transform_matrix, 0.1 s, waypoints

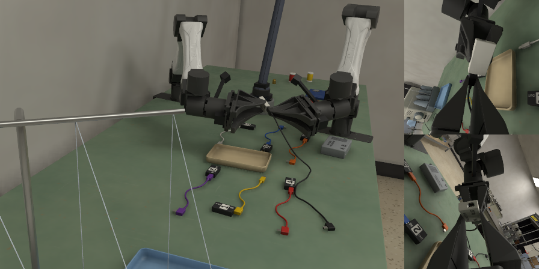R 352 121 135, -29 96 -4, 30 13 94, 24. L 365 160 129, 71 -69 -17, -35 -13 -93, 10. Camera 1432 477 487, -83 -41 -37, -46 89 6
right matrix: -0.909 0.301 -0.289 0.352 -0.260 0.131 0.957 0.121 0.326 0.945 -0.041 0.135; gripper: 0.024
left matrix: -0.614 -0.352 0.707 0.365 -0.714 -0.133 -0.687 0.160 0.336 -0.927 -0.170 0.129; gripper: 0.010

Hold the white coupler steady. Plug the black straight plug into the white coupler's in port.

right matrix: -0.907 0.306 -0.289 0.352 -0.260 0.130 0.957 0.122 0.330 0.943 -0.039 0.135; gripper: 0.014
left gripper: 0.000
